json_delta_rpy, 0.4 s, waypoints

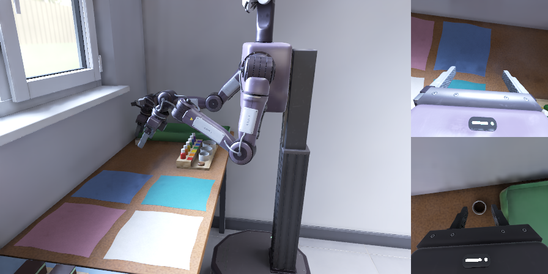R 724 -250 73, 39 -3 -92, -6 -100 0, 55. L 528 171 185, 50 -1 -87, 0 -100 1, 110. Base. Camera 109 1301 606, 14 -94 -33, -99 -15 1

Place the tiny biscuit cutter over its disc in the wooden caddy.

{"right": {"position": {"x": 8.1, "y": -0.6, "z": -51.8}, "rotation": {"roll": -0.1, "pitch": -0.1, "yaw": -0.1}}, "left": {"position": {"x": 0.2, "y": 0.3, "z": -0.2}}}
